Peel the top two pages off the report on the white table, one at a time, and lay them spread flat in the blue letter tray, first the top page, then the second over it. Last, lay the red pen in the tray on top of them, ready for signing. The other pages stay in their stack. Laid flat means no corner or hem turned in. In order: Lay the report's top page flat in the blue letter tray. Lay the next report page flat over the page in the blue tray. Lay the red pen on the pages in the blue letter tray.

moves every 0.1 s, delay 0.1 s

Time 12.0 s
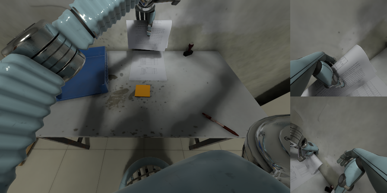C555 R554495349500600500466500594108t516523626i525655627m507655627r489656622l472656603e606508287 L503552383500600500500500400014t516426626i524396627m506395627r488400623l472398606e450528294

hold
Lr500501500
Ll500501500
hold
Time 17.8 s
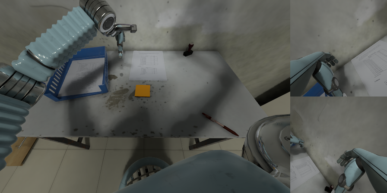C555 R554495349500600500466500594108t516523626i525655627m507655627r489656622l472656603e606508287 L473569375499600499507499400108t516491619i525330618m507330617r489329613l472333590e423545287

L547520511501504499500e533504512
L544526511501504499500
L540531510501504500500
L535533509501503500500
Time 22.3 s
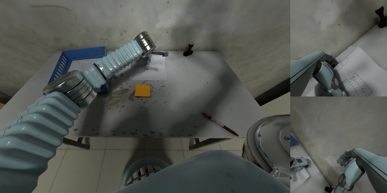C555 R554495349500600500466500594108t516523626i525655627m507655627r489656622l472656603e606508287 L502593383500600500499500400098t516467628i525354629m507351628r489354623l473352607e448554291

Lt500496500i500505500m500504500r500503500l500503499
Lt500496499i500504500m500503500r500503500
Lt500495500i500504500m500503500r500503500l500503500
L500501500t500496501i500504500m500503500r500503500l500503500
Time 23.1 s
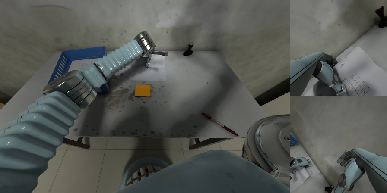C555 R554496349500600500466500594108t516523626i525655627m507655627r489656622l472656603e606508287 L502593383500600500499500400081t516459628i525363628m506359628r489361622l473359606e448554291

L500499499t500494501i500506500m500505500r500506500l500505500
Lt500494501i500506500m500505500l500505500
L500498500t500495501i500506500m500505500r500505500l500505500
L500497500t500495500m500504500r500504500l500504500
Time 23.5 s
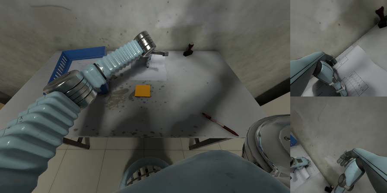C555 R554495349500600500466500594108t516523626i525655627m507655627r489656622l472656603e606508287 L502593383500600500499500400069t516453629i525369628m506365628r489367622l472365607e448554291

L500497500t500496500i500504500m500504500r500504500l500504500
L500496500t500496500i500504500m500504500r500504500l500503500
L499494500t500496500i500504500m500504500r499504500l500504500e498493502
L499490499t500495499i500504499m500504499r499504500l500504500
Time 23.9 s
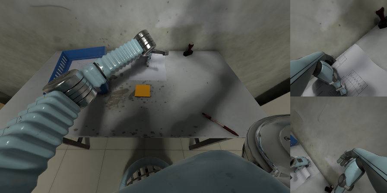C555 R554495349500600500466500594108t516523626i525655627m507655627r489656622l472656603e606508287 L502592383500600500499500400059t516448629i525374628m506370628r489372622l472370606e447552291

L500487499t500495499i500504499m500504499r500504500l500504500
L501483499t500495500i500504500m500504500r500505500l500504500
L500476500t500494500i500506500m500505500r500506500l500505500
L500468500t500494500m500505500r500505500l500505500
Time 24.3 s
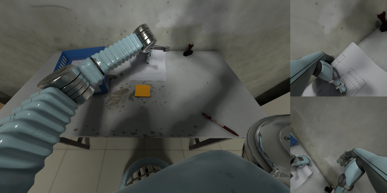C555 R554495349500600500466500594108t516523626i525655627m507655627r489656622l472656603e606508287 L502585383500600500499500400048t516442628i525379627m506375627r489378622l472375606e447548292

L500461499t500489498i500512499m500512500r500506500l500507500
L500455499t500490498m500511500r500511500l500511500
L499453500i500508500m500509500r500511500l500510500
L499456500t500496499i500504500m500505500r500510500l500509500
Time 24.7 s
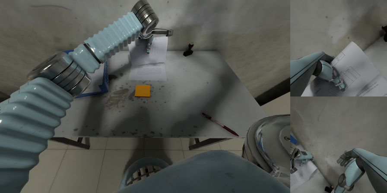C555 R554495349500600500466500594108t516523626i525655627m507655627r489656622l472656603e606508287 L502568383500600500499500400026t516431627i525391627m506387627r489388622l472385606e448539294

L500462500t500499499m500503500r500506500l500506500
L501472499m500502500r500504500l500504500
L501481499t500501500m500502500l500503500e502485500
L500490500
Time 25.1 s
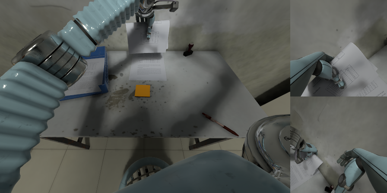C555 R554496349500600500466500594108t516523626i525655627m507655627r489656622l472656603e606508287 L503553383500600500499500400021t516429626i525393627m506391627r489396622l472393606e450530294

Lr500501500
Lt500500501i500505500m500505500r500506500l500505500
Lt500498500
Li500503500
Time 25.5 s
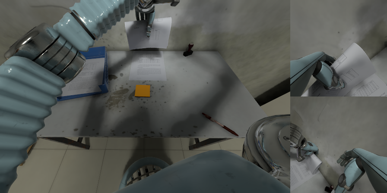C555 R554496349500600500466500594108t516523626i525655627m507655627r489656622l472656603e606508287 L502552383500600500499500400018t516429628i525396627m506394627r489399622l472397606e450530294

hold
hold
hold
hold
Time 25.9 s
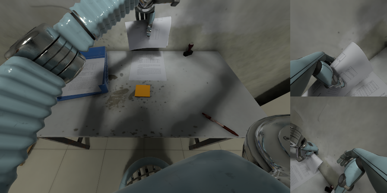C555 R554496349500600500466500594108t516523626i525655627m507655627r489656622l472656603e606508287 L502552383500600500499500400013t516426626i525397627m506397627r489402622l472399606e450530294

hold
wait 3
L499493499
L497486499
L487482496500499503500
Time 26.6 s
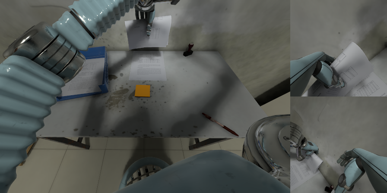C555 R554496349500600500466500594108t516523626i525655627m507655627r489656622l472656603e606508287 L502549383500600500499500400013t516426626i525397627m506397627r489402622l472399606e450528294

L474483492499498505500
L462488490499497507500
L455494488499496509500
L452498487499496509500
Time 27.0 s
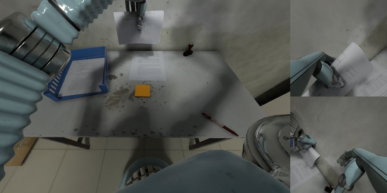C555 R554496349500600500466500594108t516523626i525655627m507655627r489656622l472656603e606508287 L487544379490599499503499400013t516426626i525397627m506397627r489402622l472399606e440526293

L452499487498496509500
L452498487498496509500e470496491
L452498487498496510500e471495490
L452498487498496510500e472497489
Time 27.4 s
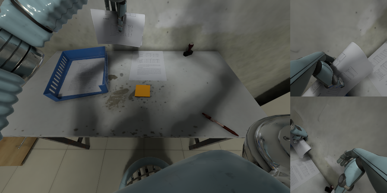C555 R554496349500600500466500594108t516523626i525655627m507655627r489656622l472656603e606508287 L465543373476597496509498400013t516426626i525397627m506397627r489402622l472399606e427525289

L452498488499496509500e474498489
L452498488499496509500e473498487
L452499487498496509500e474497486
L453499487498496509500
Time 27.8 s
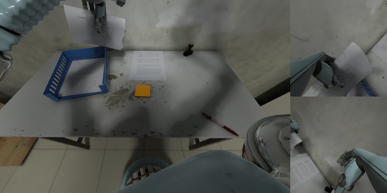C555 R554495349500600500466500594108t516523626i525655627m507655627r489656622l472656603e606508287 L444542367464593493515498401013t516426626i525397627m506397627r489402622l472399606e415524283

L453498488499496510500
L453499488499496510500
L454502488498496509500
L460509489499497507500
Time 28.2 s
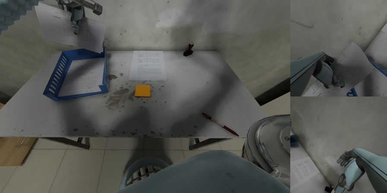C555 R554495349500600500466500594108t516523626i525655627m507655627r489656622l472656603e606508287 L423542362451587489521499402013t516426626i525397627m506397627r489402622l472399606e405524276

L467518491499497506500
L478525494499498505500
L488529497e492511493
L494531498500499501500
